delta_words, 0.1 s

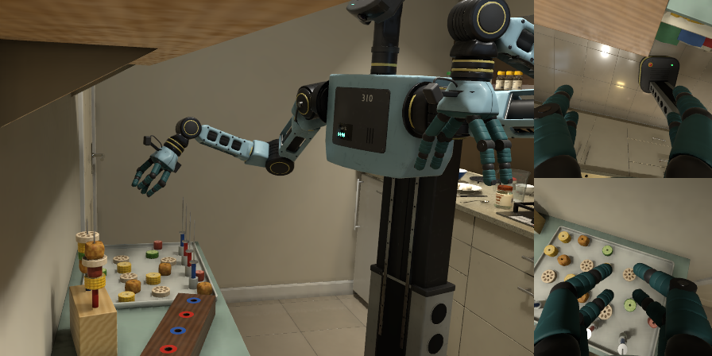R -346 318 1504, -53 76 -37, -58 0 82, 23, tips 19 -20 131, 19 20 131, -19 20 131, -19 -20 131. L 305 119 804, 0 100 0, -50 0 86, 112, tips 19 66 131, 19 -66 131, -19 -66 131, -19 66 131. Base. Camera 548, 1 18 98, 100 -4 0

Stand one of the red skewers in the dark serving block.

R left 2 down 1 near 2 tipaway 0 close 1t500501500 L left 2 down 1 near 2 tipaway 0 B498500501
